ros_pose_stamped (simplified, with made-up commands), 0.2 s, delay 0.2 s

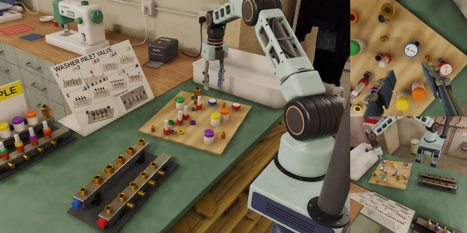R 552 -361 133, -1 1 -100, -46 -89 0, 54. Base. Camera -152 758 765, 54 -66 -52, -78 -63 -1
pose: {position: {x: 0.5524, y: -0.3612, z: 0.1327}, orientation: {x: -0.971, y: 0.239, z: 0.008, w: 0.004}}
gripper: {position: 0.0538}
base: {forward: 0.0000, left: 0.0000, turn_left: 0.000}

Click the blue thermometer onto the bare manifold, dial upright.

pose: {position: {x: 0.5617, y: -0.3688, z: 0.1129}, orientation: {x: -0.967, y: 0.256, z: 0.003, w: 0.001}}
